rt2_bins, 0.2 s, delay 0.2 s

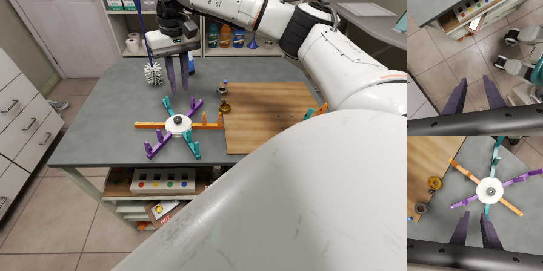R 536 -320 109, 1 0 -100, 27 96 0, 27. L 359 180 178, 0 0 -100, -88 -48 0, 40. Base. Head -42 50. Camera 127 -51 452, 47 -43 -77, -67 -74 0

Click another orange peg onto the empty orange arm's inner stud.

0 102 101 127 126 128 123 202 128 128 128 128 128 128 175 128 128 128 128 128
